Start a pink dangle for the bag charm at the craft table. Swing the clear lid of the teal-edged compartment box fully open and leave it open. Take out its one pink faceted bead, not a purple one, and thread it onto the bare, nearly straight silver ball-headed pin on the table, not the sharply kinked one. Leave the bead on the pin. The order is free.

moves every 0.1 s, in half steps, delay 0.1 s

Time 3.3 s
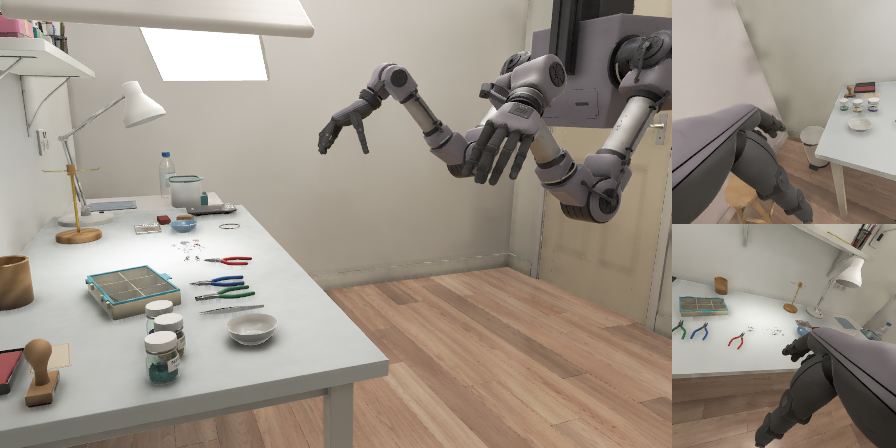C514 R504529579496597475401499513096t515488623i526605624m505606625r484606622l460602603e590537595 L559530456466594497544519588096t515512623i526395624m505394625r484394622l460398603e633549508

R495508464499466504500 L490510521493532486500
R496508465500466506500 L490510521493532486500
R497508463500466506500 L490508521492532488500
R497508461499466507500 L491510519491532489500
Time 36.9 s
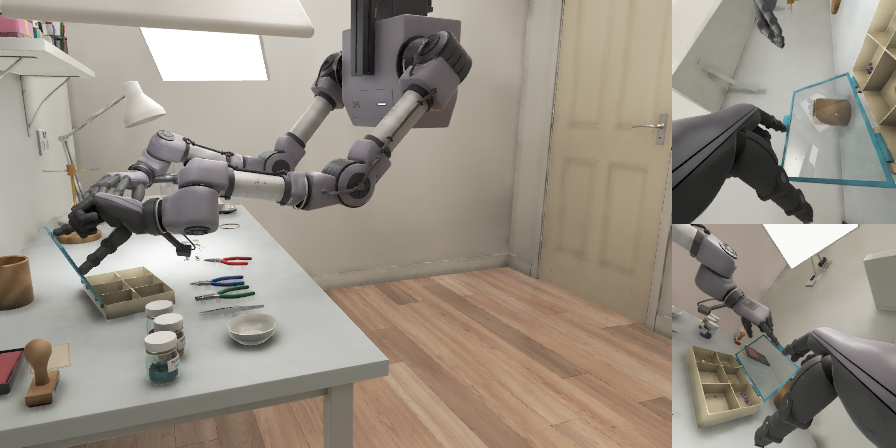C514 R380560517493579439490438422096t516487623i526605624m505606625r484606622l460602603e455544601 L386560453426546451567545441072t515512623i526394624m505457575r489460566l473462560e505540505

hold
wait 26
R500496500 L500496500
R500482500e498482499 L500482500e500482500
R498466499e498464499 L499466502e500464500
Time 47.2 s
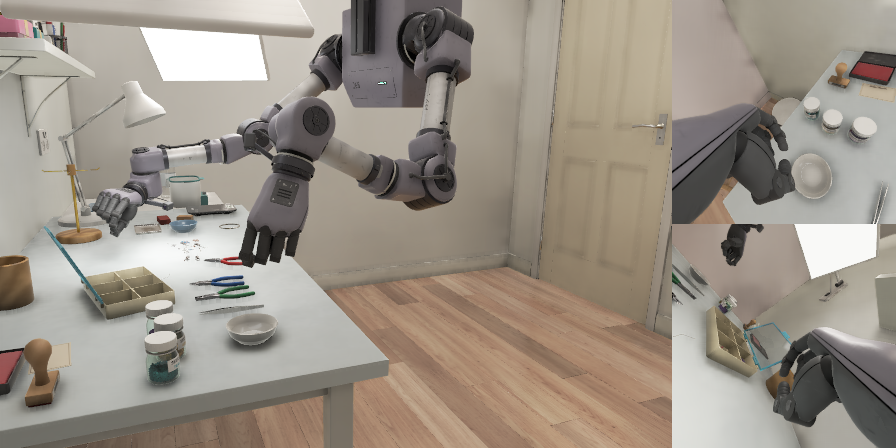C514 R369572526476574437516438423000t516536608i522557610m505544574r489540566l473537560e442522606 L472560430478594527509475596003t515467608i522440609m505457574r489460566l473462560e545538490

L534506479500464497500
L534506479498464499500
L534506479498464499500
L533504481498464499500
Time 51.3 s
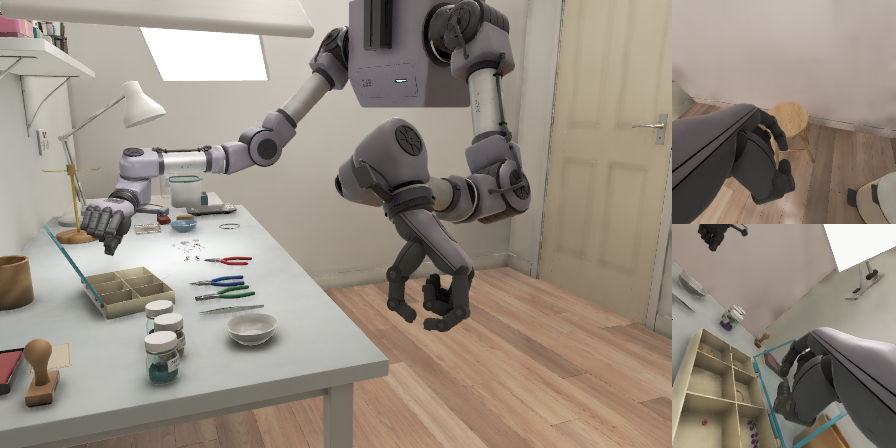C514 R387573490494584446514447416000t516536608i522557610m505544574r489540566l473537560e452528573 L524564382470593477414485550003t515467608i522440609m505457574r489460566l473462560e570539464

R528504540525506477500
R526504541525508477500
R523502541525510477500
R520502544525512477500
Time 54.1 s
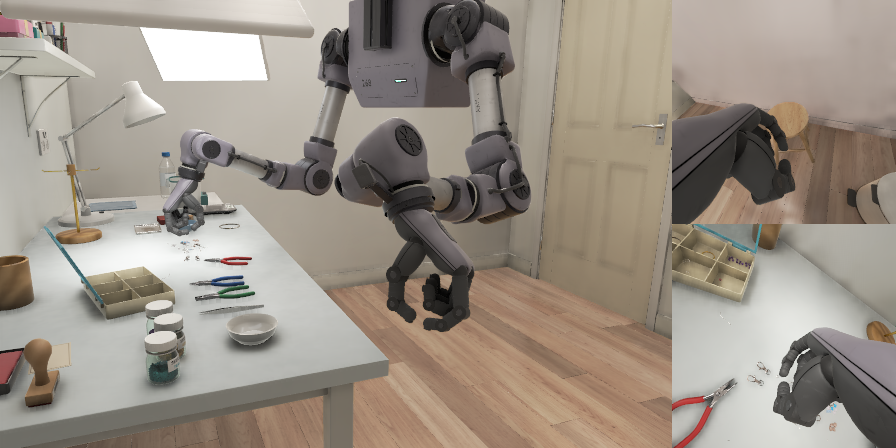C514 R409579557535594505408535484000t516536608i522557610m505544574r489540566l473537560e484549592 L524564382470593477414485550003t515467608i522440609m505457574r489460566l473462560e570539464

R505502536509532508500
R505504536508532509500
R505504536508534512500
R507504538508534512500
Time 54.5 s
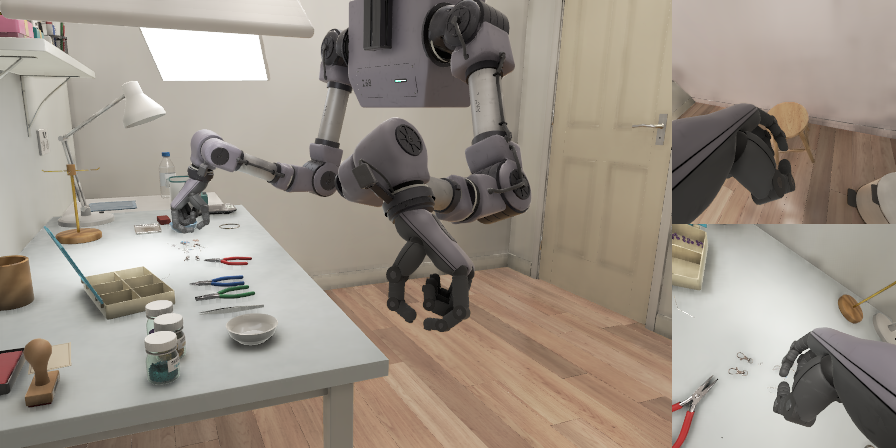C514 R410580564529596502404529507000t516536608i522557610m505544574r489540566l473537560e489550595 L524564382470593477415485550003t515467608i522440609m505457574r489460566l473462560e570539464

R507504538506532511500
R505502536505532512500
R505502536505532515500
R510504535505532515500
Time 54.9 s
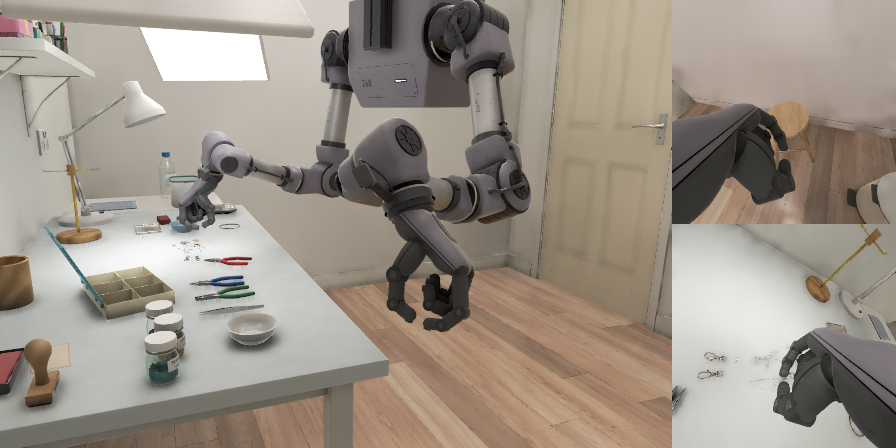C514 R411581573518598500408517535000t516536608i522557610m505544574r489540566l473537560e495551598 L524564382470593477415485550003t515467608i522440609m505457574r489460566l473462560e570539464

R510504535504532514500
R508504536503530515500
R508504536503530518500
R508508531503528515500
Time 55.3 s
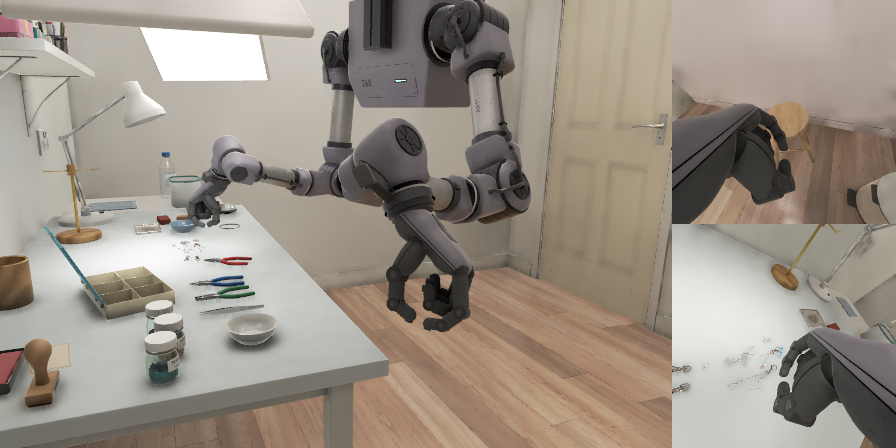C514 R412582580507600499416507554000t516536608i522557610m505544574r489540566l473537560e501552602 L524564382470593477415485550003t515467608i522440609m505457574r489460566l473462560e570539464

R507514525502524513500
R504524517502514510500
R502532510502506504500
R500530503
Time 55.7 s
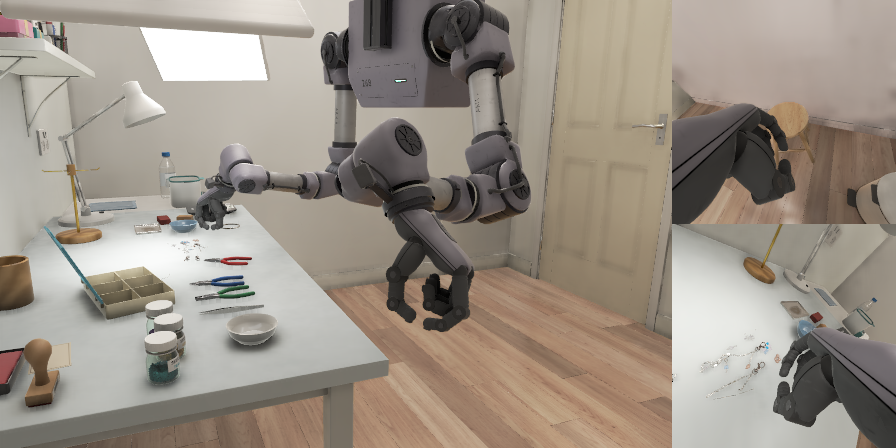C514 R413587584500600500423500564000t516536608i522557610m505544574r489540566l473537560e505552604 L524564382470593477414485550003t515467608i522440609m505457574r489460566l473462560e570539464

R500522500
R500510500
hold
R500500500
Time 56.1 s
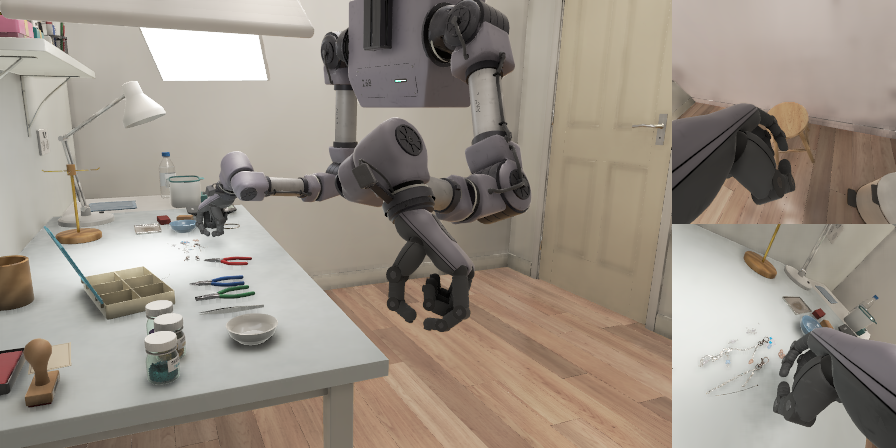C514 R413589584500600500423500564000t516536608i522557610m505544574r489540566l473537560e505552604 L524564382470593477414485550003t515467608i522440609m505457574r489460566l473462560e570539464

hold
R501500498500502500500
R501502493500504500500
R502504486498508499500
R504506474498514499500
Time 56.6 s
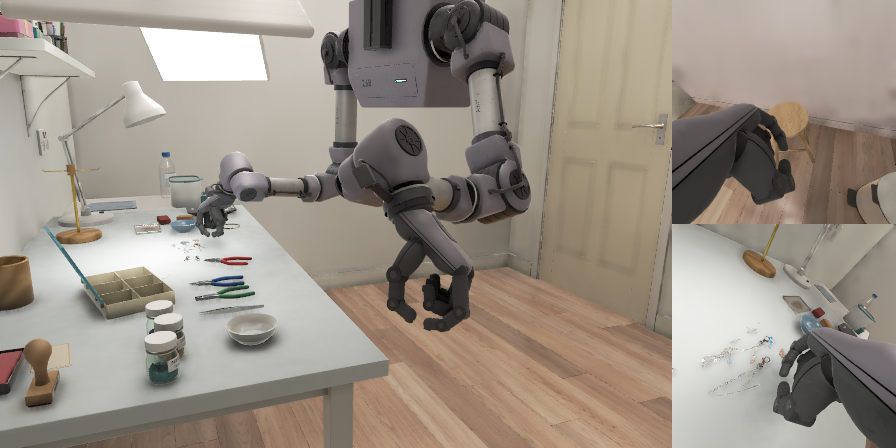C514 R413590582501600500425501566000t516536608i522557610m505544574r489540566l473537560e505552602 L524564382470593477414485550003t515467608i522440609m505457574r489460566l473462560e570539464

R505508467497518497500
R506510466497520497500
R506510468497518497500
R504510477497514497500
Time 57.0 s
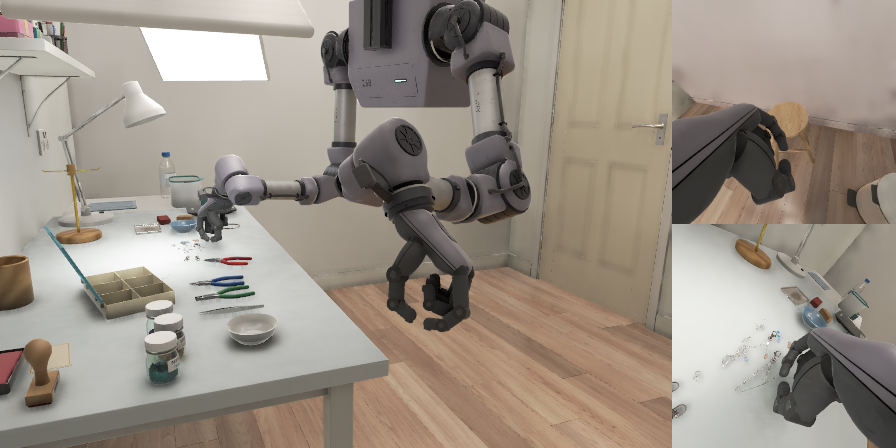C514 R415592575502600497435503576000t516536608i522557610m505544574r489540566l473537560e503551593 L524564382470593477414485550003t515467608i522440609m505457574r489460566l473462560e570539464

R503510487498508499500
R502510494
R500510497
R500508500
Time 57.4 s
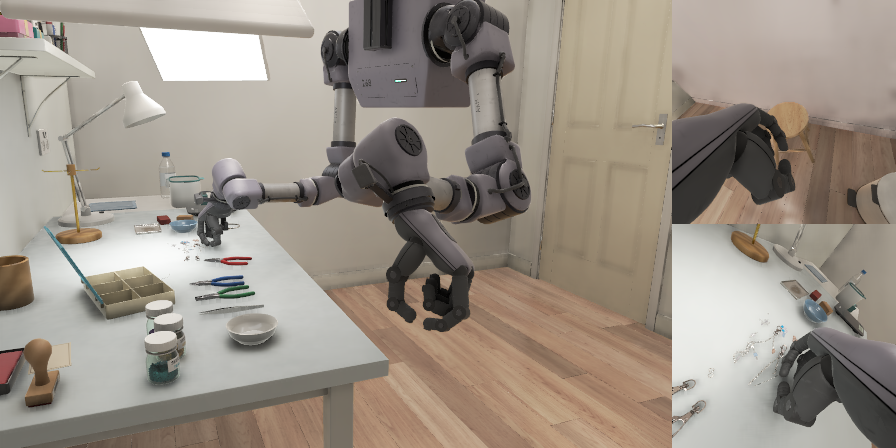C514 R415594573503600497438504578000t516536608i522557610m505544574r489540566l473537560e503551591 L524564382470593477414485550003t515467608i522440609m505457574r489460566l473462560e570539464

R500504500
R500502500
hold
hold
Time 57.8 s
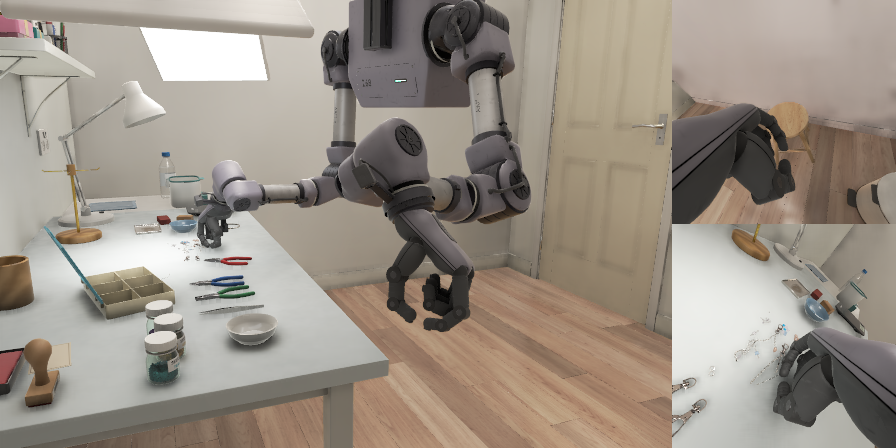C514 R415595573502600497438504578000t516536608i522557610m505544574r489540566l473537560e503551591 L524564382470593477414485550003t515467608i522440609m505457574r489460566l473462560e570539464

hold
hold
hold
hold
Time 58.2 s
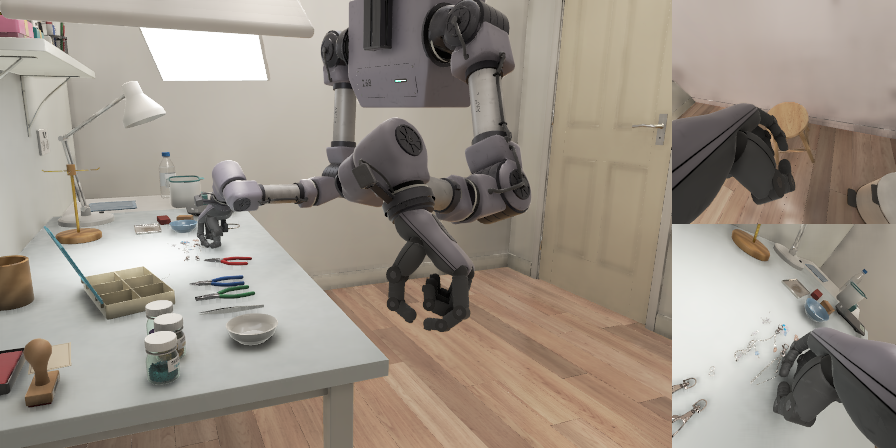C514 R415595573502600497438504578000t516536608i522557610m505544574r489540566l473537560e503551591 L524564382470593477414485550003t515467608i522440609m505457574r489460566l473462560e570539464

R502502501
R502502504
R503502508
R506502511i500501500
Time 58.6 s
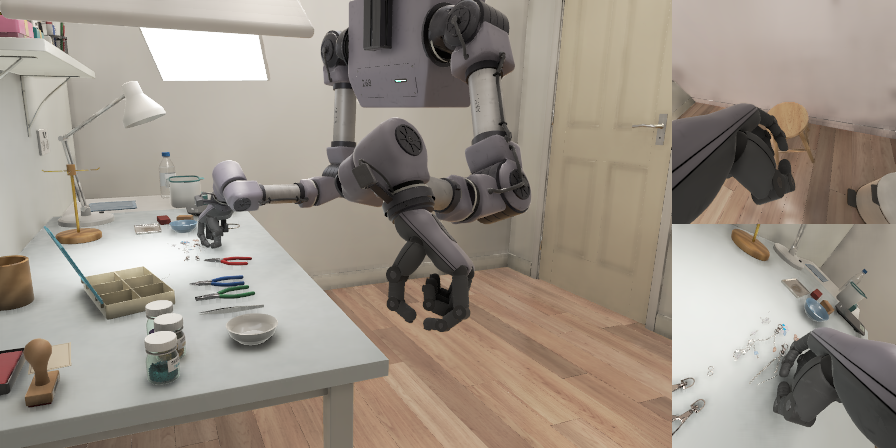C514 R415595574502600497438504578000t516536608i522556609m505544574r489540566l473537560e503551591 L524564382470593477414485550003t515467608i522440609m505457574r489460566l473462560e570539464

R508502512
R506500511
R505498510
R503496508
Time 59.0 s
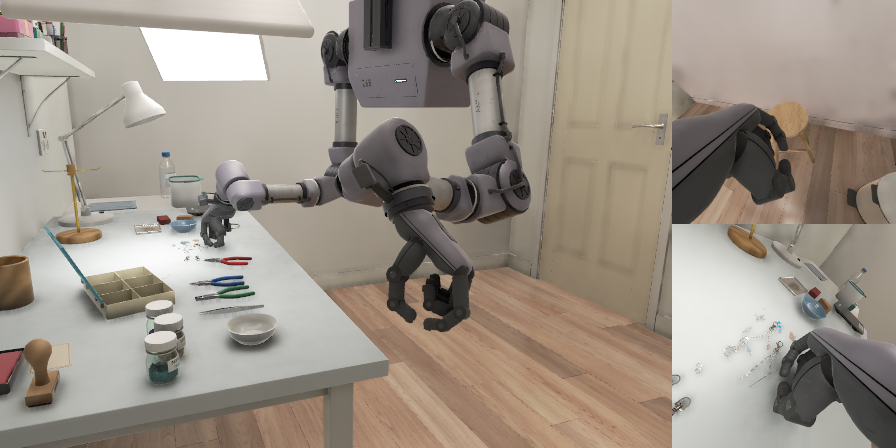C514 R417595576502600496438504578000t516536608i522557609m505544574r489540566l473537560e505551594 L524564382470593477414485550003t515467608i522440609m505457574r489460566l473462560e570539464

R502492507500498500500
R499490507500492500500
R496490510502484501500
R494492513503476503500
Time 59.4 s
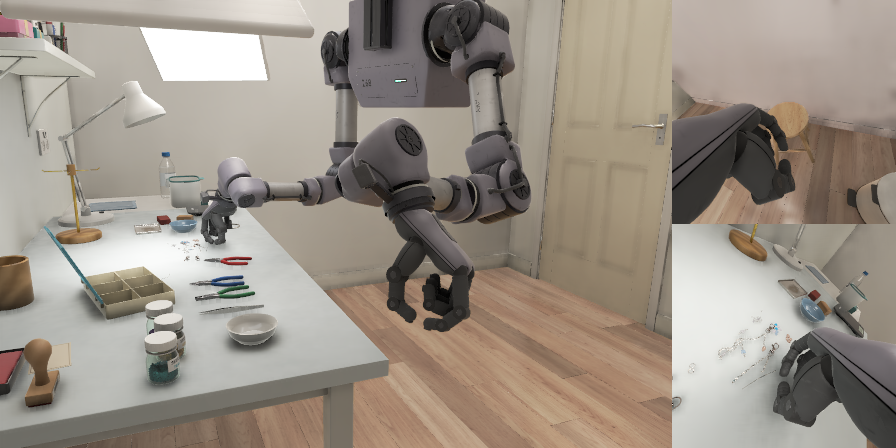C514 R416593578502600497431503572000t516536608i522557609m505544574r489540566l473537560e506551596 L524564382470593477415485550003t515467608i522440609m505457574r489460566l473462560e570539464

R491494513503470503500
R488494516502466501500
R488494516500466503500
R491494516502468504500
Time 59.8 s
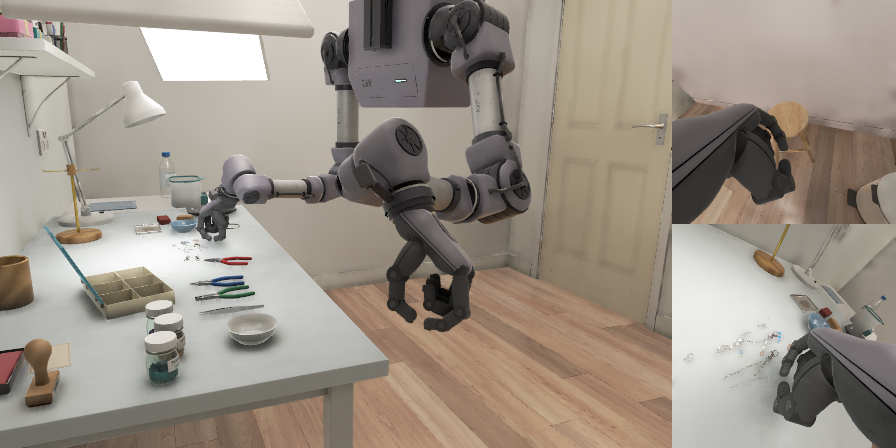C514 R414591582501600499417501556000t516536608i522557609m505544574r489540566l473537560e508551604 L524564382470593477415485550003t515467608i522440609m505457574r489460566l473462560e570539464

R494496510502474501500
R493498508502482501500
hold
hold
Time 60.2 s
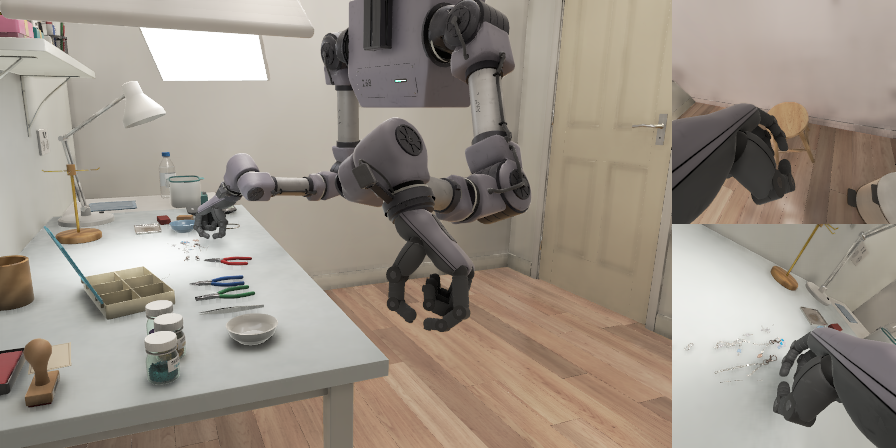C514 R413591583500600500410500544000t516536608i522557609m505544574r489540566l473537560e508551609 L524564382470593477415485550003t515467608i522440609m505457574r489460566l473462560e570539464

hold
hold
hold
hold
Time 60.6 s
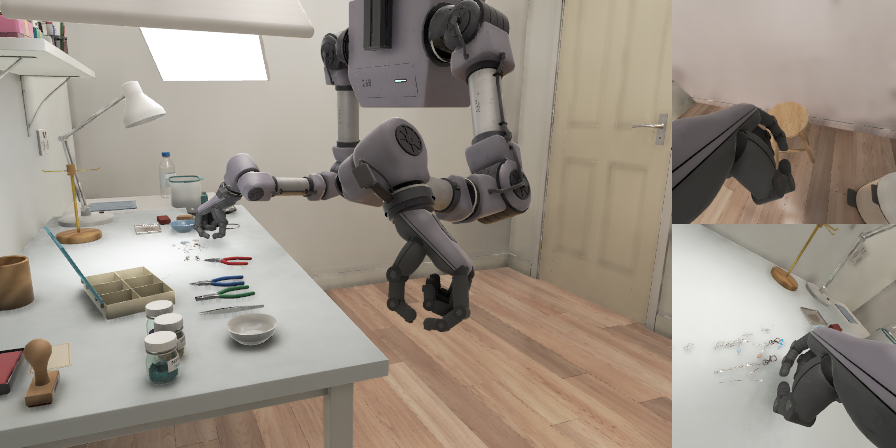C514 R413591583500600500410500544000t516536608i522557609m505544574r489540566l473537560e508551609 L524564382470593477414485550003t515467608i522440609m505457574r489460566l473462560e570539464

hold
hold
hold
hold
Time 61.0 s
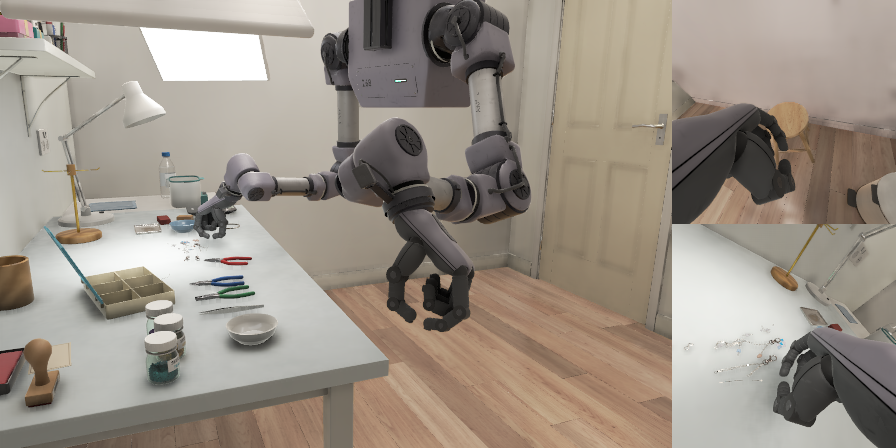C514 R413591583500600500410500544000t516536608i522557609m505544574r489540566l473537560e508551609 L524564382470593477414485550003t515467608i522440609m505457574r489460566l473462560e570539464

hold
R501500496498506499500
R504502490498514499500
R506504481498524499500
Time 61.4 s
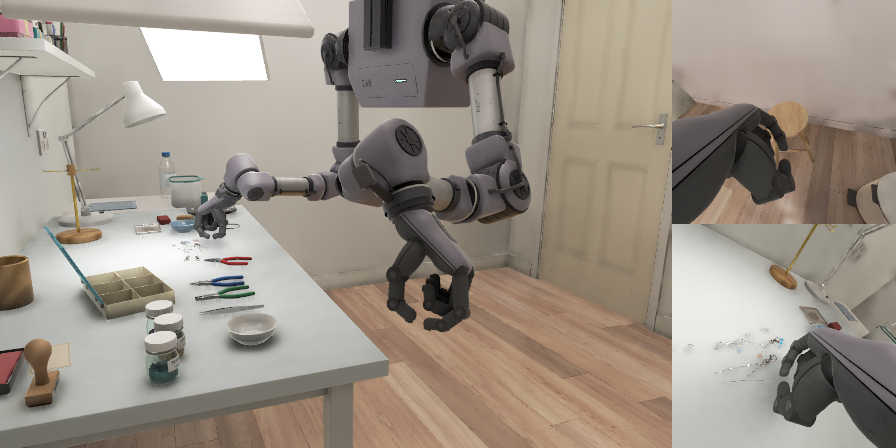C514 R413591583500600500412501548000t516536608i522557609m505544574r489540566l473537560e508551607 L524564382470593477414485550003t515467608i522440609m505457574r489460566l473462560e570539464

R505506476497530497500
R505508473497534497500
R505508473500536497500
R506508478500530497500
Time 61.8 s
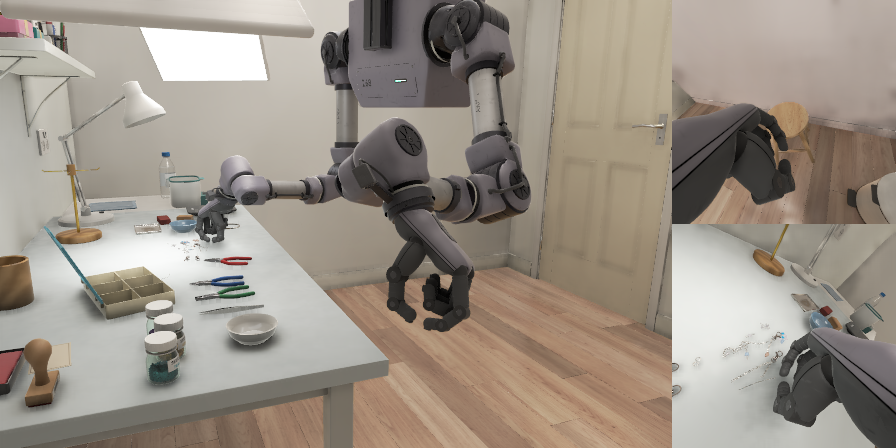C514 R415593577502600498427503568000t516536608i522557609m505544574r489540566l473537560e506551596 L524564382470593477414485550003t515467608i522440609m505457574r489460566l473462560e570539464

R504508483498522499500
R502508491498514499500
R500508497
R500506500
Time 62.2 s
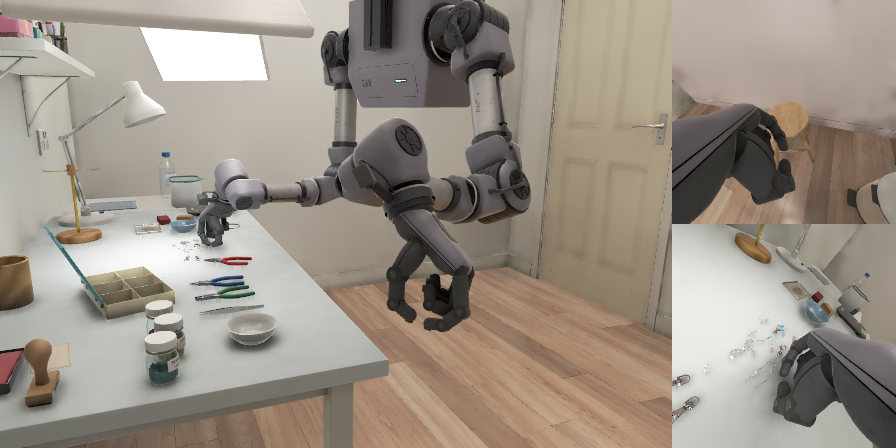C514 R415594574502600497436504576000t516536608i522557609m505544574r489540566l473537560e504551592 L524564382470593477414485550003t515467608i522440609m505457574r489460566l473462560e570539464

R500504500
hold
R500502500
hold
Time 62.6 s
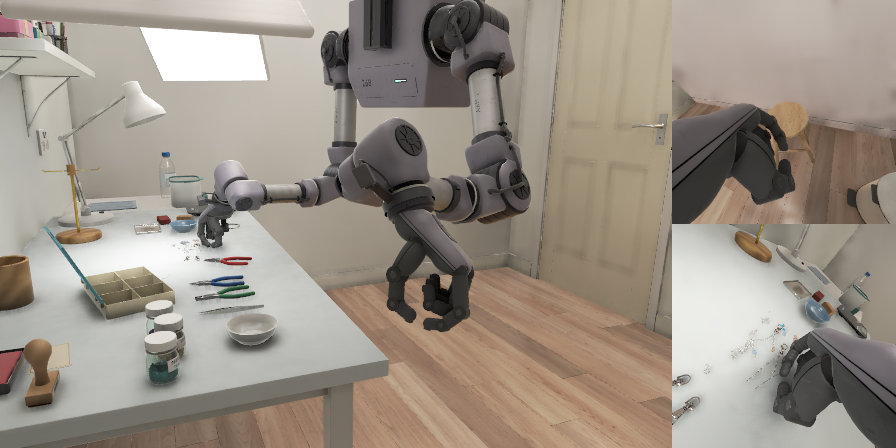C514 R415595574502600497435504576000t516536608i522557609m505544574r489540566l473537560e504551592 L524564382470593477414485550003t515467608i522440609m505457574r489460566l473462560e570539464

Ri500500501
hold
hold
hold
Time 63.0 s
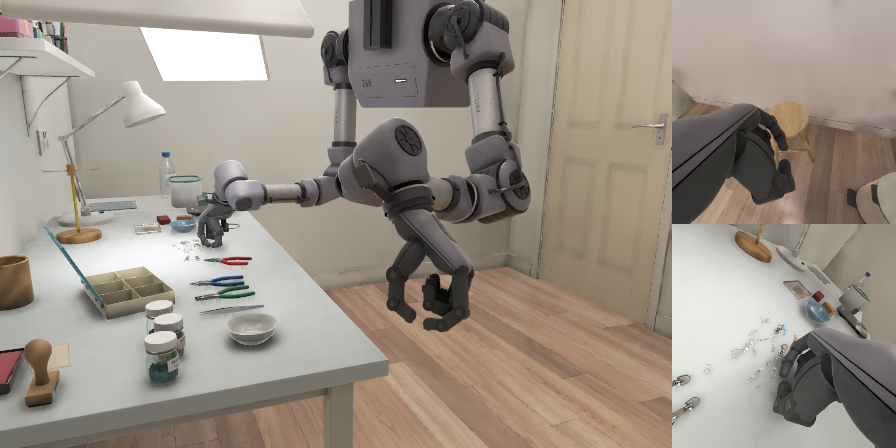C514 R415595574502600497435504576000t516536608i522557609m505544574r489540566l473537560e504551592 L524564382470593477414485550003t515467608i522440609m505457574r489460566l473462560e570539464

hold
hold
Ri500501501
hold
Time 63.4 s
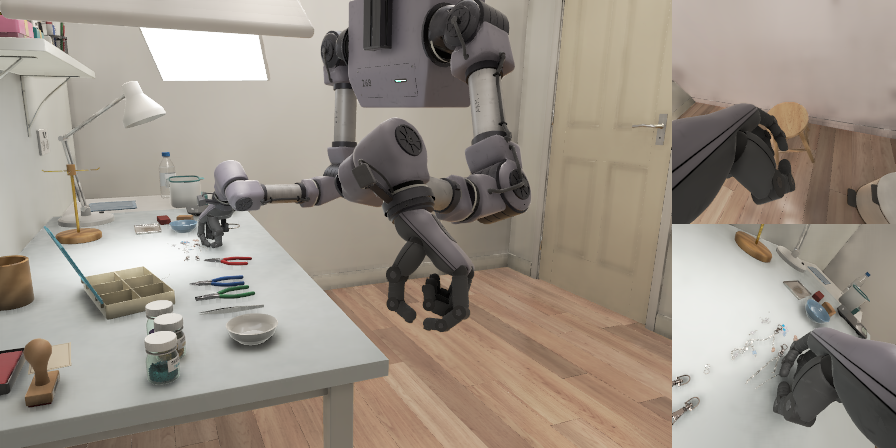C514 R415595574502600497435504576000t516536608i522557609m505544574r489540566l473537560e504551592 L524564382470593477414485550003t515467608i522440609m505457574r489460566l473462560e570539464

R502502501
R502502504
R501502508
R500502513
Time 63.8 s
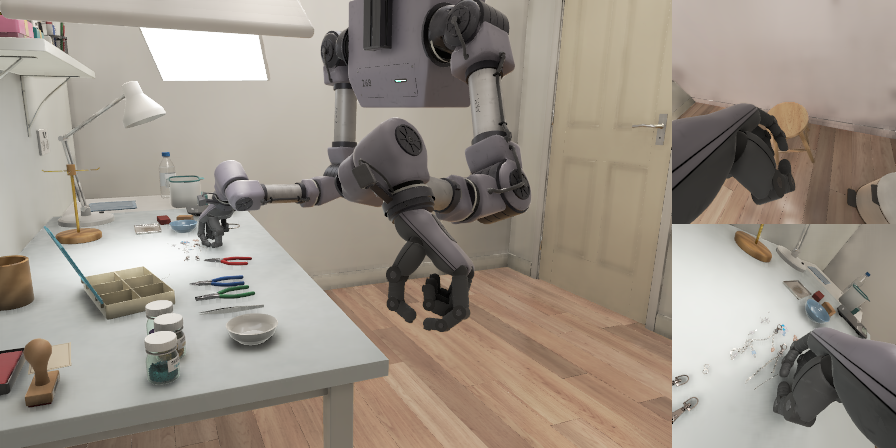C514 R415595575502600497435504576000t516536608i522556609m505544574r489540566l473537560e504551593 L524564382470593477414485550003t515467608i522440609m505457574r489460566l473462560e570539464

R500502516i500502502
R500502516
R500502516
R500502516i500502501
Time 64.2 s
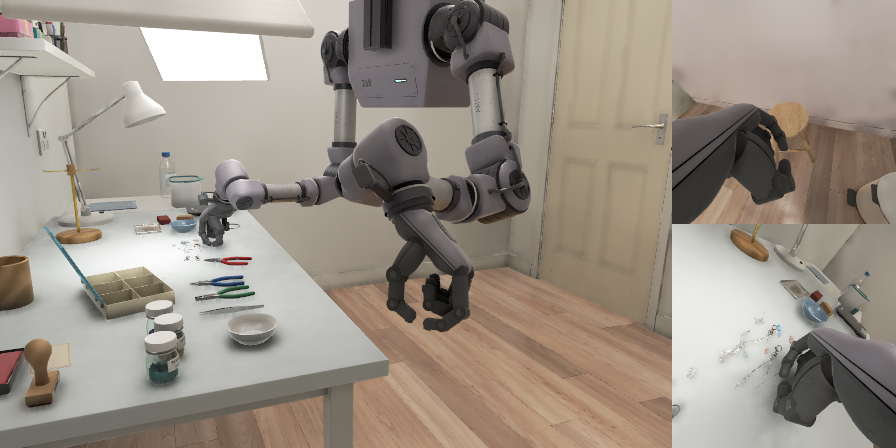C514 R415595579502600497435504576000t516536608i522556610m505544574r489540566l473537560e504551596 L524564382470593477415485550003t515467608i522440609m505457574r489460566l473462560e570539464

R501500514i500503501
R501498511
R501494508500496500500
R496488507500490500500i500499499
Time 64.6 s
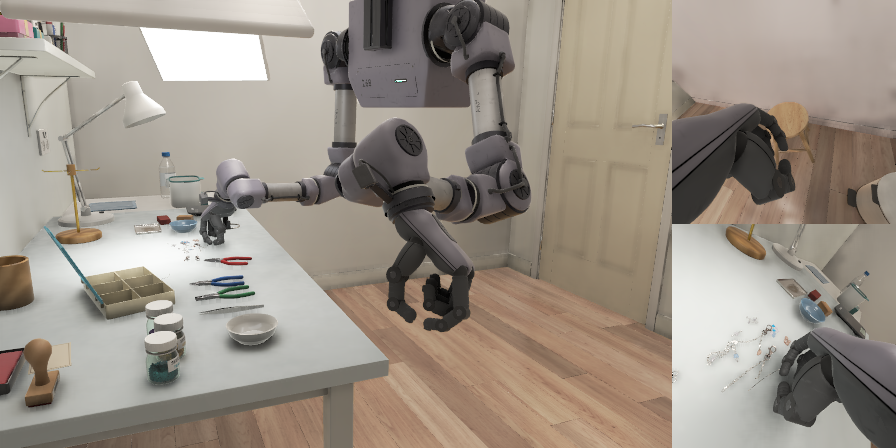C514 R415594581503600497434504575001t516536608i522559610m505544574r489540566l473537560e504552599 L524564382470593477414485550003t515467608i522440609m505457574r489460566l473462560e570539464

R492488509502482501500
R490490512503474503500
R491494513503470503500i500499500
R491496513503468503500
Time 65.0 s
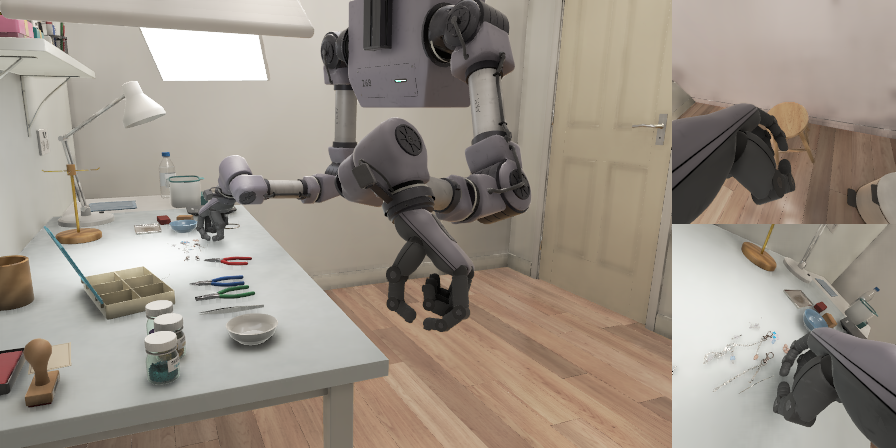C514 R413592583502600499422502563000t516535608i522558609m505544574r489540566l473537560e505552604 L524564382470593477415485550003t515467608i522440609m505457574r489460566l473462560e570539464

R491496511502472504500
R493496508500482503500
R498498506502490501500
hold
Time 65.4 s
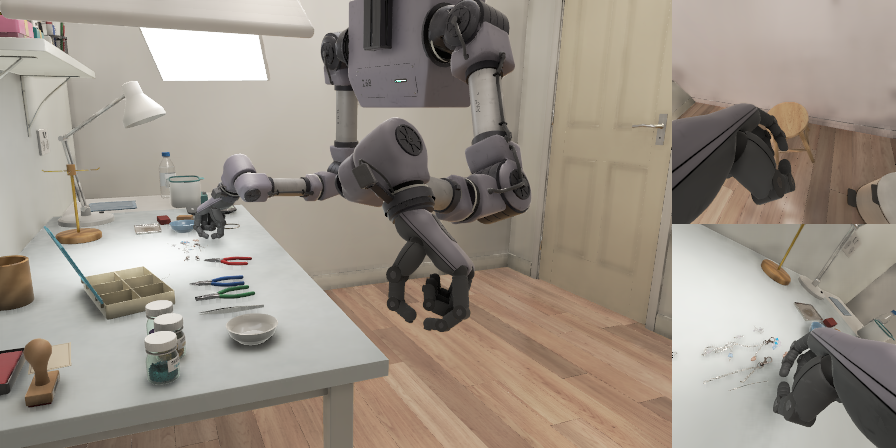C514 R412591585500600500413500550000t516535608i522557610m505544574r489540566l473537560e506551610 L524564382470593477414485550003t515467608i522440609m505457574r489460566l473462560e570539464

hold
hold
hold
hold
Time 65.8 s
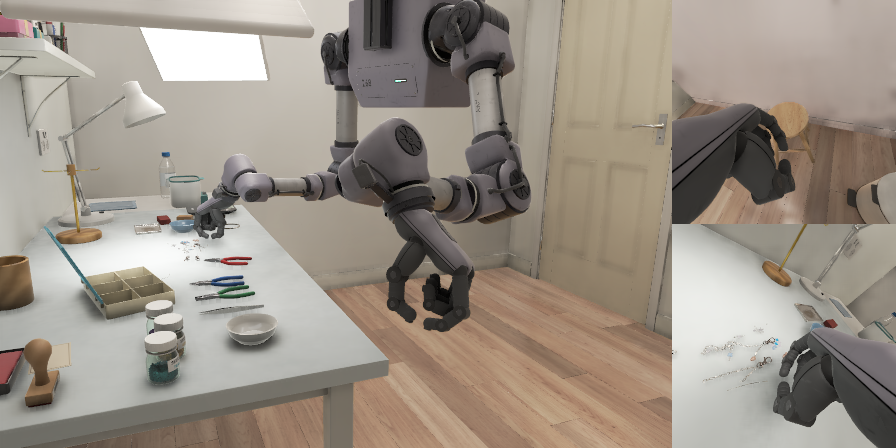C514 R412591585500600500413500550000t516535608i522557610m505544574r489540566l473537560e506551610 L524564382470593477414485550003t515467608i522440609m505457574r489460566l473462560e570539464

hold
hold
hold
hold
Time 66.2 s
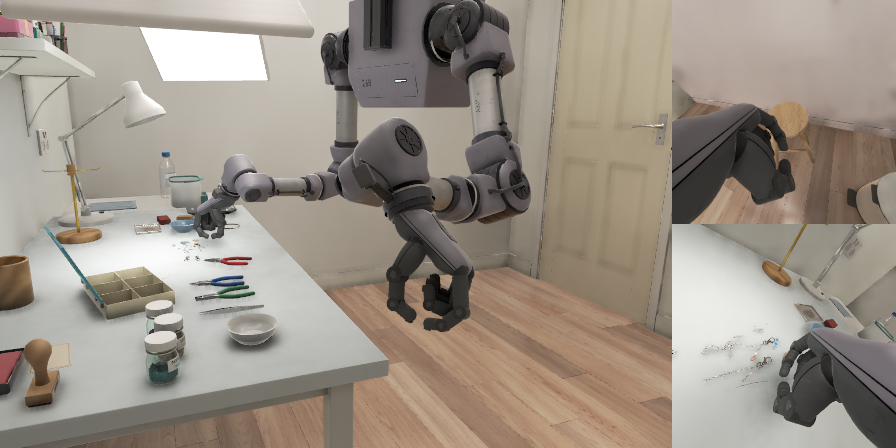C514 R412591585500600500413500550000t516535608i522557610m505544574r489540566l473537560e506551610 L524564382470593477414485550003t515467608i522440609m505457574r489460566l473462560e570539464

hold
hold
R500502494498504499500
R500504487498510499500
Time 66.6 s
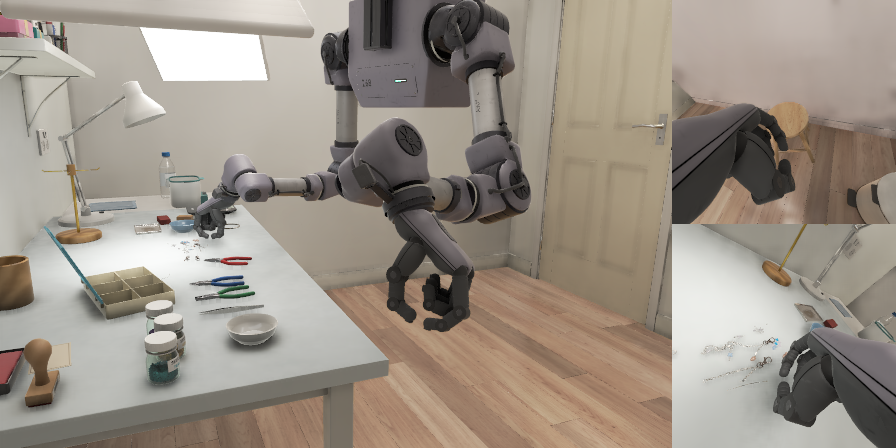C514 R412592585500600500414500551000t516535608i522557610m505544574r489540566l473537560e506551609 L524564382470593477414485550003t515467608i522440609m505457574r489460566l473462560e570539464

R501506477498518499500
R502508470498522499500
R502508473498522499500
R501508480500518497500
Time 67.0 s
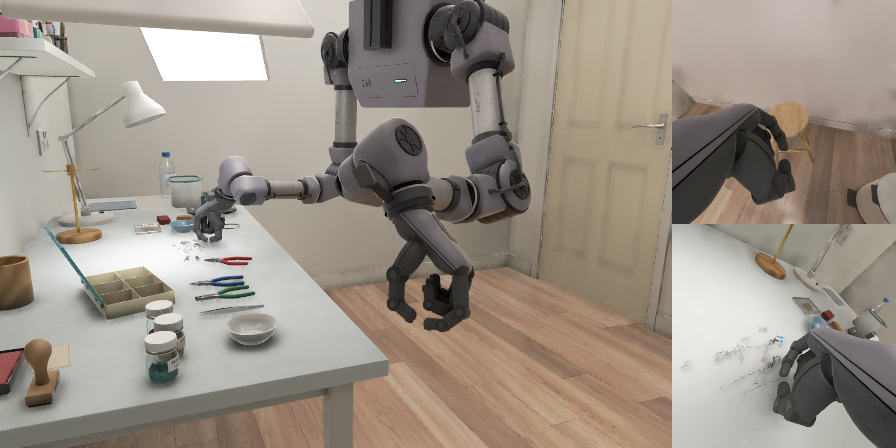C514 R412593579501600499424502565000t516535608i522557610m505544574r489540566l473537560e504552600 L524564382470593477414485550003t515467608i522440609m505457574r489460566l473462560e570539464

R502510491500510497500
R503508497
R506506500
R508504499
